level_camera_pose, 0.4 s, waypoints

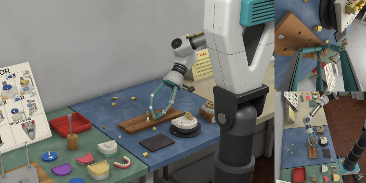R 68 841 1588, -46 69 -57, -37 -73 -58, 1, tips 0 0 197, 10 6 199, -9 0 198. Base. Camera 869, 0 42 91, 100 1 0
R517710647454569443463427442001t500500500i500500500m500500500 B500500500

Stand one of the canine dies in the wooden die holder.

R517711647455569443462428442031t500476503i508505500m491511501
